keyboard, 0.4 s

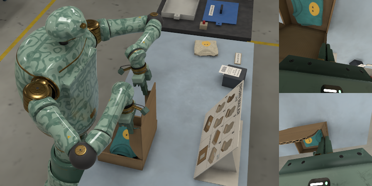R -50 1118 1037, 13 99 -2, -22 0 -98, 2. L 12 1120 1279, 20 98 -7, 29 0 96, 2. Base. Camera 1366, -1 66 75, 100 1 0

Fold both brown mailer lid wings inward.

R> w2 e3 x1 L> a1 r1 s2 q3 x1
